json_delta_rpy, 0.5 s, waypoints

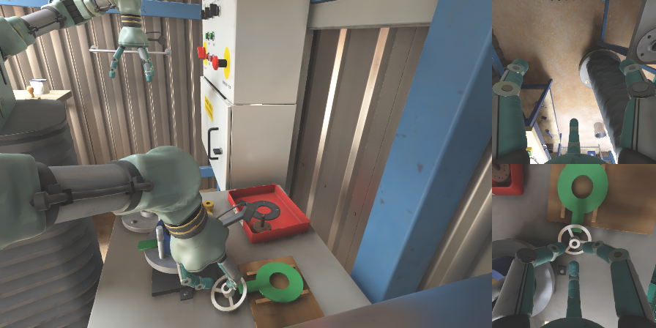R 396 -483 72, 36 1 -93, -61 -75 -24, 31, tips 0 -23 147, 21 12 147, -20 12 147. L 439 220 329, 0 0 -100, 21 -98 0, 142, tips 0 82 147, 71 -41 147, -71 -41 147. Base. Camera 235 -782 462, 51 74 -43, 84 -54 5

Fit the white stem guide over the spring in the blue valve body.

{"right": {"position": {"x": 13.9, "y": 0.3, "z": -42.3}, "rotation": {"roll": -0.1, "pitch": -0.1, "yaw": 0.0}, "thumb": {"thumb_x": 0.0, "thumb_y": -0.1, "thumb_z": 0.0}, "index": {"index_x": -0.7, "index_y": -0.4, "index_z": -0.1}, "middle": {"middle_x": -0.1, "middle_y": 0.0, "middle_z": 0.0}}, "left": {"position": {"x": -0.1, "y": 0.1, "z": 0.2}, "rotation": {"roll": -0.1, "pitch": 0.0, "yaw": 0.0}}}
